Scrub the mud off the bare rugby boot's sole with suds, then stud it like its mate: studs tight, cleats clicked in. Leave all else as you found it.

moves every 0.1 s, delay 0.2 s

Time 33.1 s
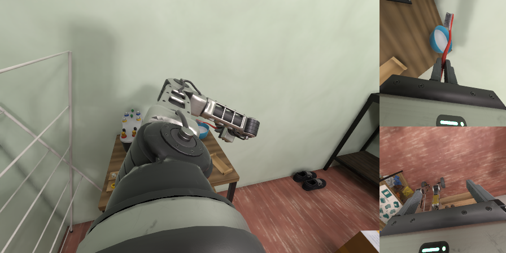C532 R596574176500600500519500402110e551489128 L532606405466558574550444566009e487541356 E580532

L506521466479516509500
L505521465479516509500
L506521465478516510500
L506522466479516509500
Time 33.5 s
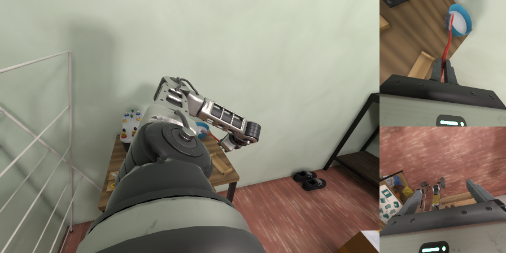C532 R596574176500600500519500402110e551489128 L535617388474577558575478562009e486540356 E580532

L504527472483513507500
L502531479488509506500
L501528489494505503500
L501521497498502501500
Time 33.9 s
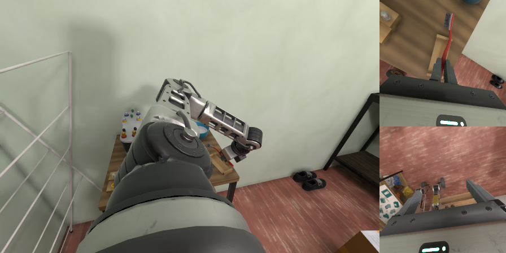C532 R596574177500600500519500402110e551489129 L537627377475586544586499551009e489543356 E580532

L500512500
hold
hold
hold
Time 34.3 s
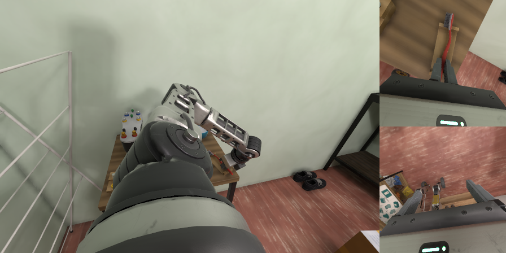C532 R596574176500600500519500402110e551489128 L537633376475587543587500550009e491545356 E580532

L500499501500500500521
hold
L500500500
hold
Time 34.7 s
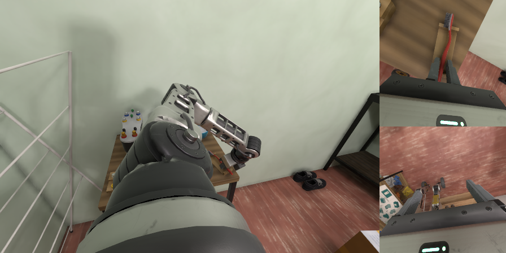C532 R596574176500600500519500402110e551489128 L537633376475587543587500550030e491545356 E580532

L499491499
L499474497499499499500
L494470486496498497500
L486481469492497495500
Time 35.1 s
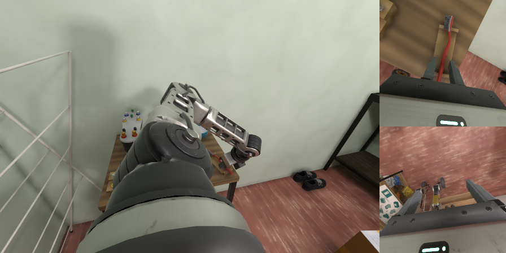C532 R596574176500600500519500402110e551489128 L537628376475587542586500550030e488543356 E580532

L480493458490496493500
L478500454488495492500
L478503452487495492500
L479503452488495492500e474488495
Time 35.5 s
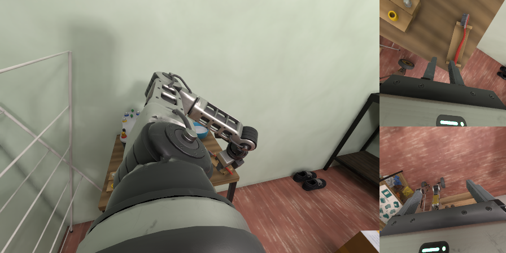C532 R596574176500600500519500402110e551489129 L529623359483594529584499555030e477535355 E580532

L478503452488495492500
L479503452487495492500
L480503457488496493500
L484501464490496494500
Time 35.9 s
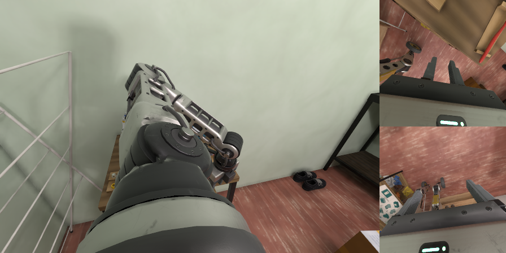C532 R596574176500600500519500402110e551489129 L520624338493599510579499561030e467529352 E580532

L489500475493497496500
hold
L499501498
hold
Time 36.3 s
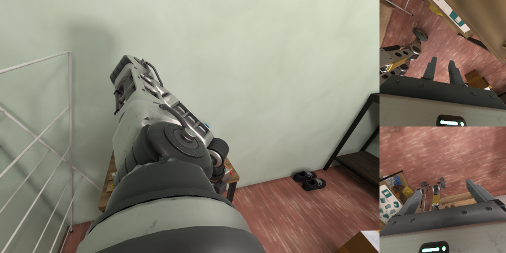C532 R596574176500600500519500402110e551489129 L515624327500600500576500564030e462526350 E580532

hold
B501500502
B505500508
B510500517
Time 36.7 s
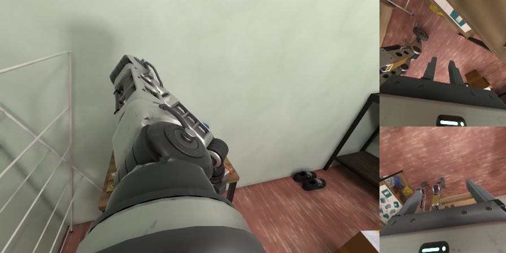C532 R596574177500600500520500402110e552489129 L515624327500600500576501565030e462526350 E580532

B516500526
R501500501 B521501535
L500500501 B526501543
B530501550
